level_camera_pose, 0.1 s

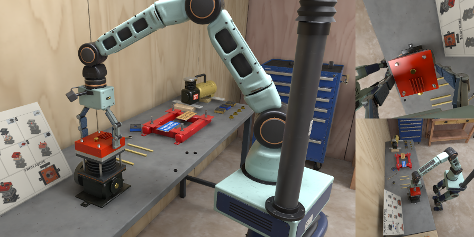R -245 412 912, 0 100 0, -87 0 50, 124. Base. Camera 605, 1 34 94, 100 -2 0
R439603478500600500413500550124 B500500500

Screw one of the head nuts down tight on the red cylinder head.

R439599478500600500413500549124
